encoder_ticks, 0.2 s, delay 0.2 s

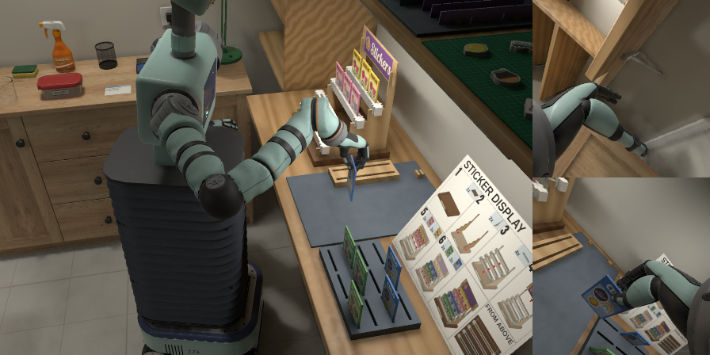R joints 59 78 -35 120 95 -84 64, 494 -239 1073, 6 3 -100, 95 30 7, 0, tips 13 34 104, 18 49 106, 3 46 105. L joints -45 51 -49 112 -57 -99 169, 66 376 729, 47 33 -82, -67 -47 -57, 81, tips 13 10 103, 18 -89 104, 3 -90 105. Torso joints 252. Base. Camera 385 -1281 1844, -8 78 -62, 100 9 -1
2723,2931,1654,3419,3129,1090,2780,0,13,34,104,18,49,106,3,46,105,1535,2627,1495,3317,1403,917,3967,81,13,10,103,18,-89,104,3,-90,105,252,0,0,2048

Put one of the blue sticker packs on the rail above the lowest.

2861,2769,1527,3456,3071,956,3017,0,12,39,102,18,47,105,4,42,104,1535,2627,1495,3317,1403,918,3968,81,13,10,103,18,-89,104,3,-90,105,252,0,0,2048
